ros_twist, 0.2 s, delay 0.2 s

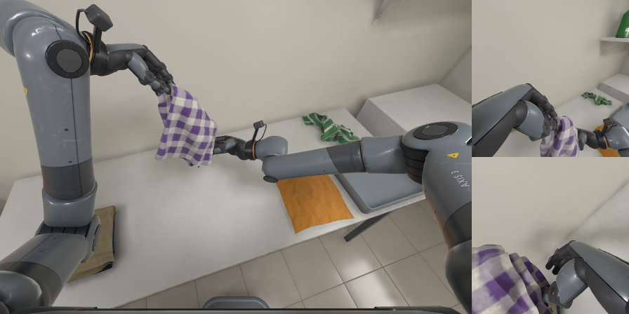R 561 96 1176, -30 95 0, 83 26 -49, 35, tips 17 21 123, 26 73 125, 6 73 124, -15 73 121. L 535 156 1421, 3 -57 -82, -100 -6 1, 0, tips 16 -42 122, 24 -57 125, 6 -58 124, -13 -53 121. Base. Head 0 52. Camera 126 0 1684, 62 0 -78, 0 -100 0

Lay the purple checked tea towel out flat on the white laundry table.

right_twist: {linear: {x: -0.002, y: 0.017, z: 0.007}, angular: {x: 0.00, y: 0.00, z: 0.00}}
right_gripper: {position: 0.035}
right_thumb: {thumb_x: 0.000, thumb_y: 0.000, thumb_z: 0.000}
right_index: {index_x: 0.000, index_y: 0.000, index_z: 0.000}
right_middle: {middle_x: 0.000, middle_y: 0.000, middle_z: 0.000}
right_ring: {ring_x: 0.000, ring_y: 0.000, ring_z: 0.000}
left_twist: {linear: {x: 0.000, y: 0.000, z: 0.000}, angular: {x: 0.00, y: 0.00, z: 0.00}}
left_gripper: {position: 0.000}
left_thumb: {thumb_x: 0.000, thumb_y: 0.000, thumb_z: 0.000}
left_index: {index_x: 0.000, index_y: 0.000, index_z: 0.000}
left_middle: {middle_x: 0.000, middle_y: 0.000, middle_z: 0.000}
left_ring: {ring_x: 0.000, ring_y: 0.000, ring_z: 0.000}
cmd_vel: {linear: {x: 0.000, y: 0.000}, angular: {z: 0.00}}
head: {pan: 0.00, tilt: 0.00}
